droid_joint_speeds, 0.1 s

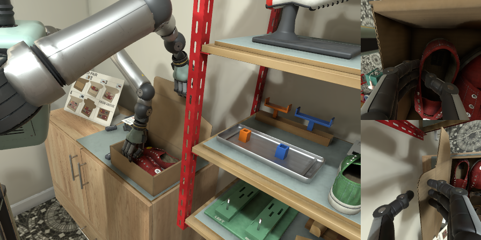R joints 118 -12 -116 69 -55 12 -27, 643 174 391, 43 19 -88, -80 -38 -47, 28, tips 0 -24 144, 23 22 147, 0 22 146, -23 22 146. L joints 88 40 -126 103 -56 5 -6, 401 217 74, -24 -10 -97, 89 37 -26, 0, tips 0 7 144, 23 -9 146, 0 -10 145, -23 -12 145. Torso joints 858. Base. Camera 199 -739 755, 36 82 -44, 92 -38 6

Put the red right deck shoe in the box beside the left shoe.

[0.00, 0.00, 0.00, 0.00, 0.00, 0.00, 0.00, 0.77, 0.000, 0.000, 0.000, 0.000, 0.000, 0.000, 0.000, 0.000, 0.000, 0.000, 0.000, 0.000, 0.00, 0.00, 0.00, 0.00, 0.00, 0.00, 0.00, 1.00, 0.000, 0.040, 0.015, 0.000, -0.018, 0.003, 0.000, -0.025, 0.010, 0.000, -0.025, 0.009, 0.000, 0.000, 0.000, 0.00]
